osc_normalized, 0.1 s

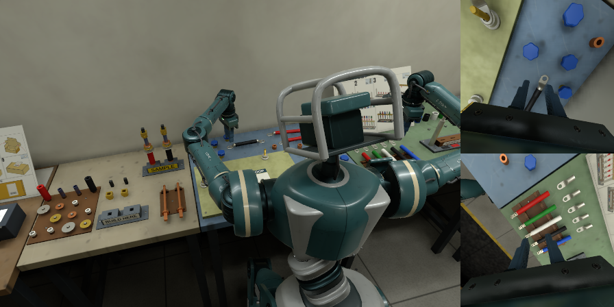R 373 -450 185, 1 0 -100, 98 -20 1, 33. L 607 207 78, 0 0 -100, 94 34 0, 33. Base. Camera -463 271 822, 79 -5 -62, -10 -99 -6

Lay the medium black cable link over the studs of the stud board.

[0.000, 0.000, 0.000, 0.000, 0.000, 0.000, 0.40, 0.000, 0.000, 0.000, 0.000, 0.000, 0.000, 0.40, -0.007, 0.092, -0.071]
